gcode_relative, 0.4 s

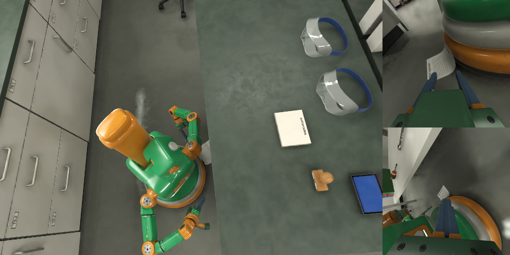R 274 4 294, -18 69 -70, 17 -67 -72, 0. L -75 270 100, 78 -22 -59, -45 -85 -28, 48. Camera 407 18 1610, -33 19 -93, 75 64 -13

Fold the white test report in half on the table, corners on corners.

T1 G91 G1 X0.0 Y0.0 Z0.0 A0.0 B0.0 C0.0 S0.2
T2 G91 G1 X6.5 Y-11.6 Z-3.4 A-6.8 B0.3 C7.5 S47.6
